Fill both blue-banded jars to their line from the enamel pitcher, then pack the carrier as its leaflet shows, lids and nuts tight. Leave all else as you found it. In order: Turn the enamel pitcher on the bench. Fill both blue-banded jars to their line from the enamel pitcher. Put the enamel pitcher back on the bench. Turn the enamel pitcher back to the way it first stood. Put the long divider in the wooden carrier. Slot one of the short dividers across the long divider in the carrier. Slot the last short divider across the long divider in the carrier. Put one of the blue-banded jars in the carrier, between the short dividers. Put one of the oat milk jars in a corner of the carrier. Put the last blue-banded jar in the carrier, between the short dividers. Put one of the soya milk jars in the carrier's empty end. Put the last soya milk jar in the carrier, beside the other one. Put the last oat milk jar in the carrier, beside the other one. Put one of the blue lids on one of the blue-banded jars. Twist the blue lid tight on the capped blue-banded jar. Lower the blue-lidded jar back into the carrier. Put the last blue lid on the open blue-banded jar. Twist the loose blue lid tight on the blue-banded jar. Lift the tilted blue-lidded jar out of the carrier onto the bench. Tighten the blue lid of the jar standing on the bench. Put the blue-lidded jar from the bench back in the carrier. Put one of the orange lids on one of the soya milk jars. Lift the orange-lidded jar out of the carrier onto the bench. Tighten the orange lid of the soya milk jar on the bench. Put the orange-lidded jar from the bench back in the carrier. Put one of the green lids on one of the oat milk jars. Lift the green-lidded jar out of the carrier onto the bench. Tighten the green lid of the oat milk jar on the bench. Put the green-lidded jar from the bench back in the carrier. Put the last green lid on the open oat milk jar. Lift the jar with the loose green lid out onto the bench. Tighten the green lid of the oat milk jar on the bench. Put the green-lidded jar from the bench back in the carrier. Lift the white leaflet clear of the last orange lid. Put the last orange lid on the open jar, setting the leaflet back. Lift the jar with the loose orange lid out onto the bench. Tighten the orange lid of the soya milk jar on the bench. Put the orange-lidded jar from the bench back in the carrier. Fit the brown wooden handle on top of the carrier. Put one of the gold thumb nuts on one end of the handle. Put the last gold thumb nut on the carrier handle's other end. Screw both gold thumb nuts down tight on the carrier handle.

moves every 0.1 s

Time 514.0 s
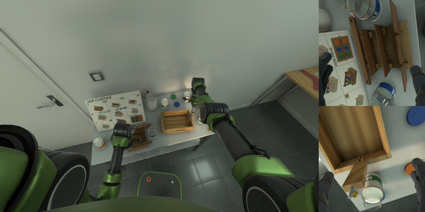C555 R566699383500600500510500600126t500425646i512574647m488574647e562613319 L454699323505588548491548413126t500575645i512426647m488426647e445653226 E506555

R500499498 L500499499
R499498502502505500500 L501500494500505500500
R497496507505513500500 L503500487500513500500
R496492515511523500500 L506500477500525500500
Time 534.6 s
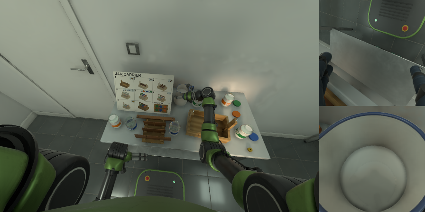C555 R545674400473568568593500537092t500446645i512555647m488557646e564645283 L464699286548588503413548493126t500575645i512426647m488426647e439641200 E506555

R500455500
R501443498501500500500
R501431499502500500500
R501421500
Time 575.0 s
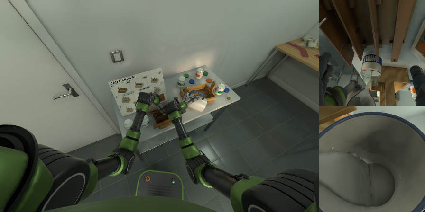C555 R562671380584514552522403491092t500445645i512554647m488556647e547651267 L507681379554584508478505597126t500575645i512426647m488426647e455652276 E506555

hold
hold
R500498499
hold
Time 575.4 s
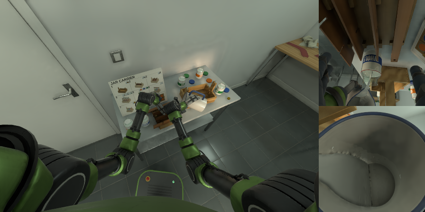C555 R562671380584514552522403491092t500445645i512554647m488556647e547651267 L507681379554584508478505597126t500575645i512426647m488426647e455652276 E506555

R501500498501500504500
R502503498503500508500
R504505497504500512500
R504505498504500512500
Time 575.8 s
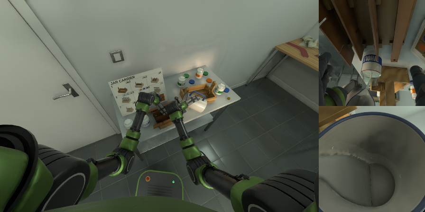C555 R563673380583519552529405489092t500445645i512554647m488556647e548652266 L507681379554584508478505597126t500575645i512426647m488426647e455652276 E506555

R503503498503500509500
hold
hold
hold
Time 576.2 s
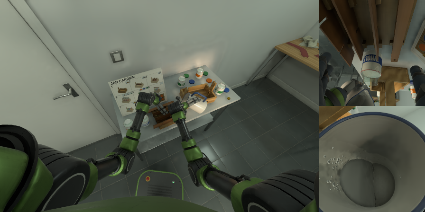C555 R563674380581525553537408486092t500445645i512554647m488556647e549652265 L507681379554584508478505597126t500575645i512426647m488426647e455652276 E506555

hold
hold
hold
hold
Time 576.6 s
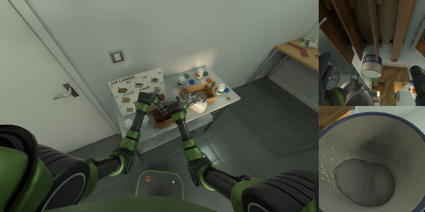C555 R564674380581525553537408486092t500445645i512554647m488556647e549652265 L507681379554584508478505597126t500575645i512426647m488426647e455652276 E506555

hold
hold
hold
hold
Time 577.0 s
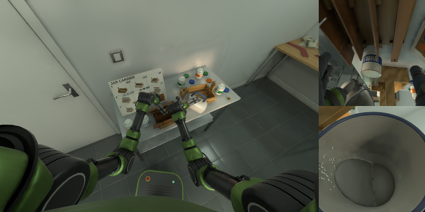C555 R564674380581525553537408486092t500445645i512554647m488556647e549652265 L507681379554584508478505597126t500575645i512426647m488426647e455652276 E506555

hold
hold
hold
hold
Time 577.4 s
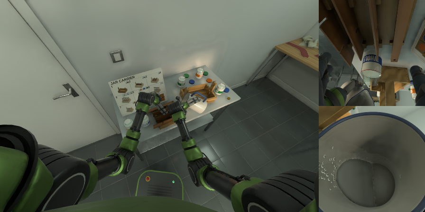C555 R563674380581525553537408486092t500445645i512554647m488556647e549652265 L507681379554584508478505597126t500575645i512426647m488426647e455652276 E506555

hold
hold
R501501498502500507500 L499488500501499498500
R502504498504500515500 L498474503504498497500
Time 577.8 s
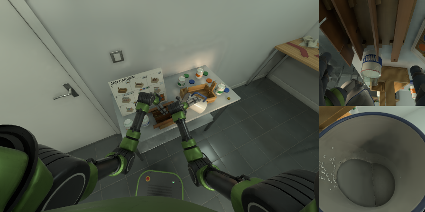C555 R563674380581526553539409486092t500445645i512554647m488556647e550653265 L507681379555583508478505597126t500575645i512426647m488426647e455652276 E506555

R503506498507500524500 L496453507508498496500
R503504498508500529500 L494438510511498496500
R503500497509500531500 L492427513514498497500
R502495498509500532500 L491423515516498497500
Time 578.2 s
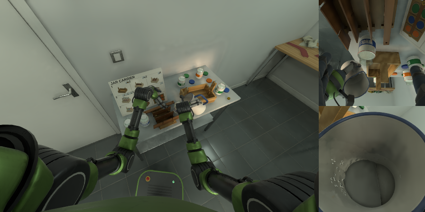C555 R564677379569545556565427479092t500445645i512554647m488556647e553654260 L506662383558579519475495597126t500575645i512426647m488426647e455652278 E506555

R503491498509500532500 L492421511517498497500
R504488498509500532500 L495421504517499495500
R506486497510500532500 L502424492515501493500
R506486496510500532500 L508430482512504492500
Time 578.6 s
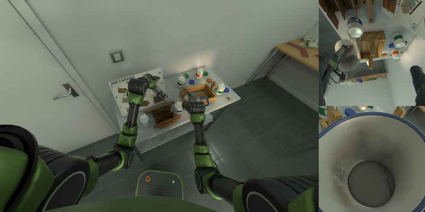C555 R565675379548562562587460473092t500445645i512554647m488556647e556655256 L504635385561571535473477594126t500575645i512426647m488426647e456650282 E506555

R507486496510500532500 L510444477509505493500
R507484496508498530500 L509460479506504495500
R505468498505492521500 L506478486
R503447499501485512500 L503490493501501498500
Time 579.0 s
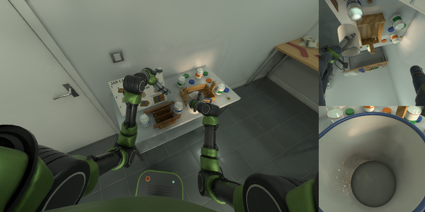C555 R567669379523569569596496473092t500445645i512554647m488556647e559655253 L507619379567564538476471593126t500575645i512426647m488426647e456650283 E506555

R501429500500478504500
R501420500499474501500
R501419499500473499500
R502422498500474499500
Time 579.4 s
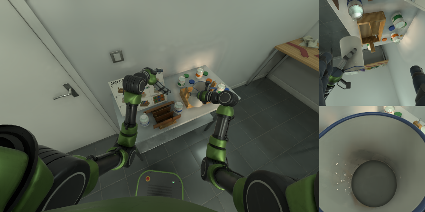C555 R567645379500569572600500500092t500445645i512554647m488556647e565652268 L508619379568563537476471593126t500575645i512426647m488426647e457650283 E506555

R502436497501479499500
R501451498501484499500
R500471498
hold
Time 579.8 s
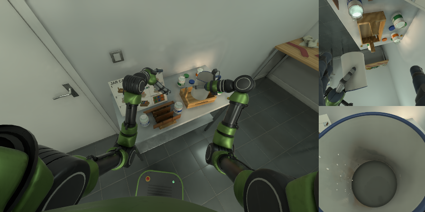C555 R567627379485568571598499521092t500445645i512554647m488556647e571645281 L507619379568563537476471593126t500575645i512426647m488426647e456650283 E506555

R499495498500499500500
hold
hold
hold
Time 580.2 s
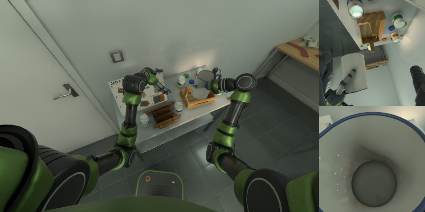C555 R567626378485569571598499522092t500445645i512554647m488556647e572645282 L507619378568563537476471593126t500575645i512426647m488426647e456650283 E506555

hold
R499498499
R498498499
L498498498
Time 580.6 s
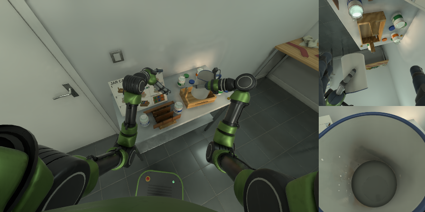C555 R567626379485569571598499522092t500445645i512554647m488556647e571645282 L507619379568563537476471593126t500575645i512426647m488426647e456650283 E506555

hold
hold
hold
hold
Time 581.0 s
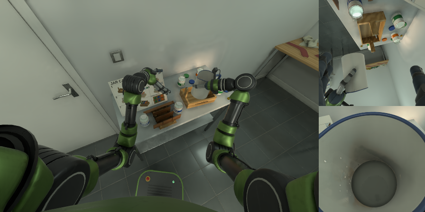C555 R567626379485569571598499522092t500445645i512554647m488556647e571645282 L507619378568563537476471593126t500575645i512426647m488426647e456650283 E506555

B503495505
B507487512
L501500500 B513477522
B518468531
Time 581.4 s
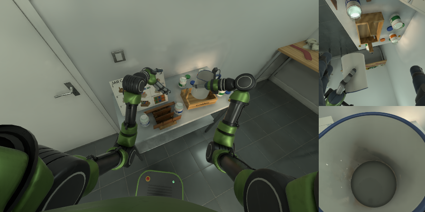C555 R568626379485569571598499521092t500445645i512554647m488556647e573645283 L508618379568563537476471593126t500575645i512426647m488426647e458650284 E506555

B524459539
R504500500 B528452545
B532447551
B535443556
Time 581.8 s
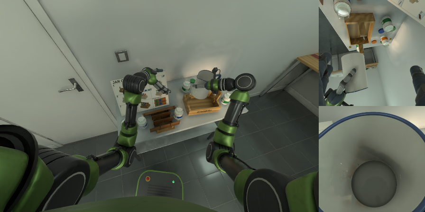C555 R567626379485569571598499521092t500445645i512554647m488556647e571645282 L507619379568563537476471593126t500575645i512426647m488426647e456650284 E506555

B537441559
B538440560
B537440559
B536441557
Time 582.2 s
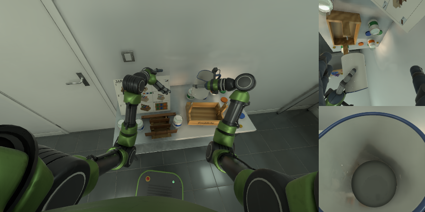C555 R567626379485569571598499522092t500445645i512554647m488556647e571645282 L507619379568563537476471593126t500575645i512426647m488426647e456650283 E506555

B534445554
B531450549
B526456543
B521463535
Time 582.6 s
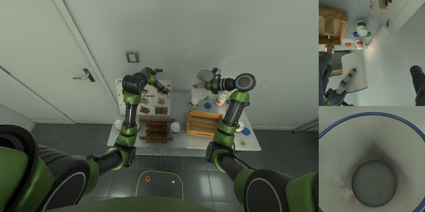C555 R566626379485569571598500522092t500445645i512554647m488556647e570645281 L507619378568563537476471593126t500575645i512426647m488426647e455650282 E506555

B516472527
B511481518
B505491509
hold
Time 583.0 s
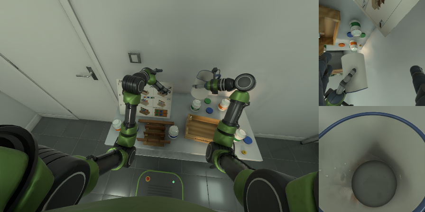C555 R566626378485569571598500522092t500445645i512554647m488556647e570645281 L506619378568563537476471593126t500575645i512426647m488426647e455650282 E506555

hold
hold
hold
hold
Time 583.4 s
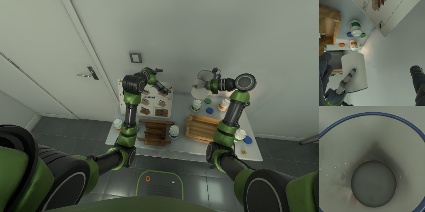C555 R567626379485569571598499522092t500445645i512554647m488556647e572645282 L508619379568563537476471593126t500575645i512426647m488426647e457650283 E506555

hold
hold
hold
hold
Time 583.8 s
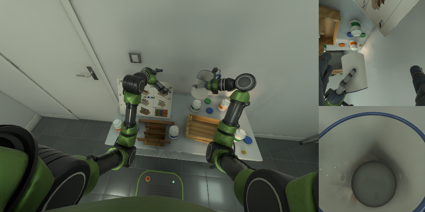C555 R567626379485569571598499522092t500445645i512554647m488556647e571645281 L507619378568563537476471593126t500575645i512426647m488426647e456650283 E506555

hold
hold
hold
R500499498 L500501499
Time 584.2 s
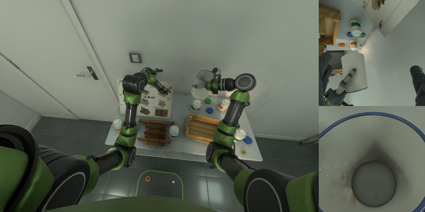C555 R567626379485569571598499522092t500445645i512554647m488556647e571645282 L507619379568563537476471593126t500575645i512426647m488426647e456650283 E506555

R499505498e500506501 L499506498e500507501
R499513498e500515501 L499515498e500516501
R499523498e500524501 L499524498e500524500
R499529499e500527499 L499530499e499528498
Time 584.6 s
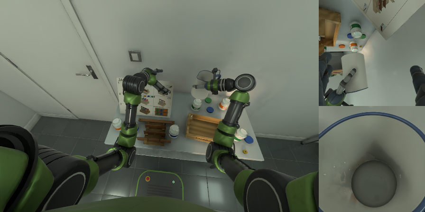C555 R567626379485569571598499522092t500445645i512554647m488556647e571645282 L507619379568563537476471593126t500575645i512426647m488426647e456650283 E506555

R499530499e499527499 L499531499e499527498
R499527498e500526500 L499528499e500526499
R499522498e501525502 L499524498e500525502
R499516498e502523505 L499518498e502524506
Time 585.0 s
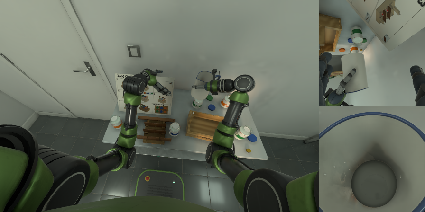C555 R567628379485569571598499522092t500445645i512554647m488556647e571646281 L507620379568563537476471593126t500575645i512426647m488426647e456650282 E506555

R500508498
hold
hold
hold
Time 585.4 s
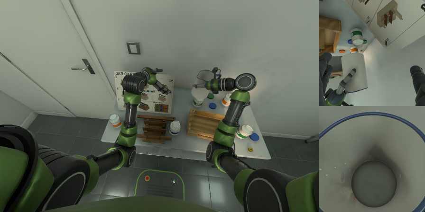C555 R567626379485569571598499522092t500445645i512554647m488556647e571645282 L507619378568563537476471593126t500575645i512426647m488426647e456650283 E506555

R499499498
hold
R498501500
R494507504500498500500
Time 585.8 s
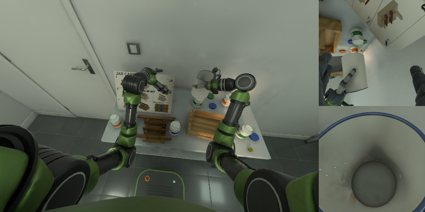C555 R567626379485569571598499522092t500445645i512554647m488556647e571645282 L507619379568563537476471593126t500575645i512426647m488426647e456650283 E506555

R488517510500497501500
R480529517499494502500
R474539523500493502500
R471545526500492502500
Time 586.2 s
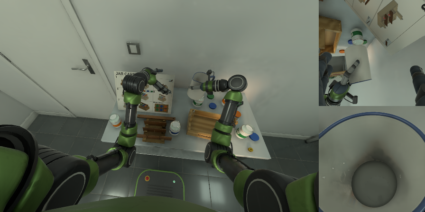C555 R561635384479569570596501527092t500445645i512554647m488556647e569645282 L507619379568563537476471593126t500575645i512426647m488426647e456650283 E506555

R471547527501492502500
R473549526501493501500
R475550525502495500500
R477551524501497498500
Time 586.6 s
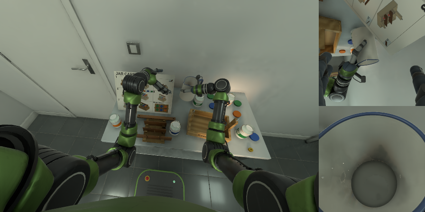C555 R552653394472568568594503535092t500445645i512554647m488556647e566645283 L507619378568563537476471593126t500575645i512426647m488426647e456650283 E506555

R478548522501498497500
R483542516
R489535510501500497500
R495528504
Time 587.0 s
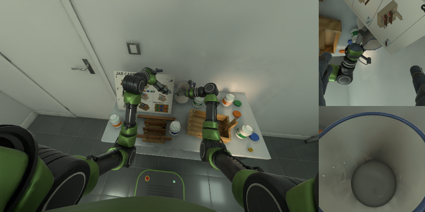C555 R546669401473568568593500537092t500445645i512554647m488556647e564644284 L507619378568563537476471593126t500575645i512426647m488426647e457650283 E506555

R498522500500500499500
R500516498
R500511498
hold
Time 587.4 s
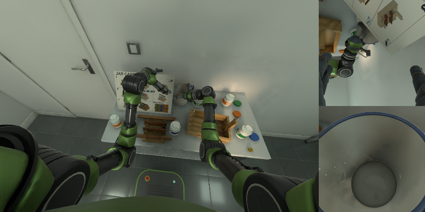C555 R545675401473568568593500537092t500445645i512554647m488556647e564645284 L507619378568563537476471593126t500575645i512426647m488426647e456650283 E506555

hold
hold
Rt500539495i500470498m500467498
R500503499t500519500i500486500m500484501
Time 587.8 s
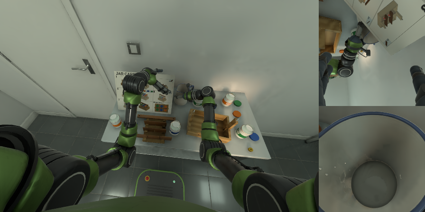C555 R545676401473568568593499537092t500446645i512554647m488556647e564645285 L507619379568563537476471593126t500575645i512426647m488426647e457650283 E506555

Rt500499500i500501500m500500501
Rt500498500i500501500m500501500
Rt500498500i500502500m500502500
Rt500497500i500503500m500503500
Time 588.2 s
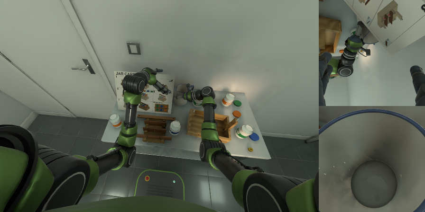C555 R545676401473569568593499537098t500442644i512557647m488558647e564645285 L507619379568563537476471593126t500575645i512426647m488426647e457650283 E506555

Rt500490500i500509500m500509500
Rt500481500i500516500m500515500
Rt500485501
Ri500508499
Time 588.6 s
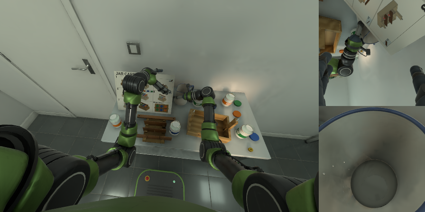C555 R545677401473569568593499537126t500425645i512572647m488573647e564645284 L507619379568563537476471593126t500575645i512426647m488426647e457650283 E506555

hold
R502494494t500501500
R505485486
R509474476
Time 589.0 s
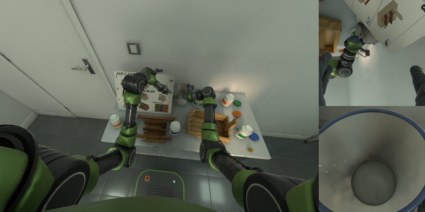C555 R546675400474569568593499537126t500425645i512574646m488574647e564645283 L507619379568563537476471593126t500575645i512426647m488426647e457650283 E506555

R511466469
R511465467
R510468470
R508477479
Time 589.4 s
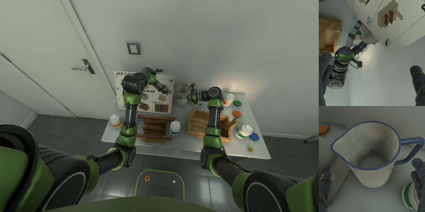C555 R550664390474568568593499537126t500425645i512574646m488574647e564649277 L507619379568563537476471593126t500575645i512426647m488426647e457650283 E506555

R504488488
hold
hold
hold
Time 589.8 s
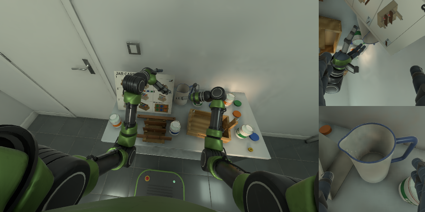C555 R551661387473569568593499537126t500425645i512574646m488574647e565649275 L507619379568563537476471593126t500575645i512426647m488426647e457650283 E506555

R500498499499501500500t500501500i500499500m500499500
R500493501495506503500
R500487503488513505500m500499500
R500480507480521508500
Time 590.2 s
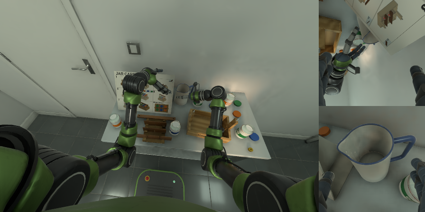C555 R551659387476572565595504531126t500426645i512573647m488573647e565649276 L507619379568563537476471593126t500575645i512426647m488426647e456650283 E506555

R500477509474528509500
R499479513472533509500
R497485515471536508500
R494491517473538507500
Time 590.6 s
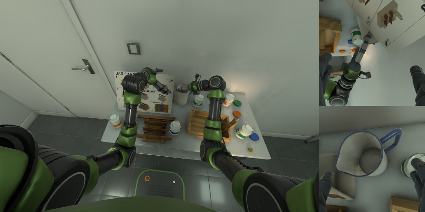C555 R552653391488588546598518492126t500426645i512573646m488573647e564644286 L507619379568563537476471593126t500575645i512426647m488426647e457650283 E506555

R491494517474540506500
R489495517476541506500
R488494517478542506500
R488495516480543505500
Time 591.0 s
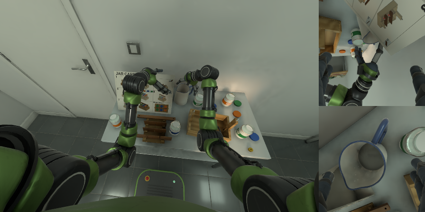C555 R549652397497598521581515443126t500426645i512573646m488573647e560637297 L507619379568563537476471593126t500575645i512426647m488426647e457650283 E506555

R489496515482542503500
R491497513486536501500
R493497510490529500500
R496498505494518500500
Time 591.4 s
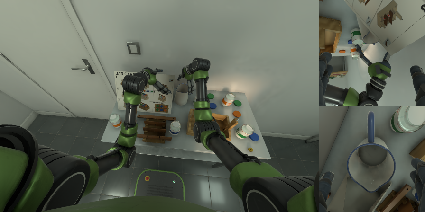C555 R546651402500600503548502412126t500426645i512573646m488573647e556630305 L507619378568563537476471593126t500575645i512426647m488426647e457650283 E506555

hold
hold
hold
hold
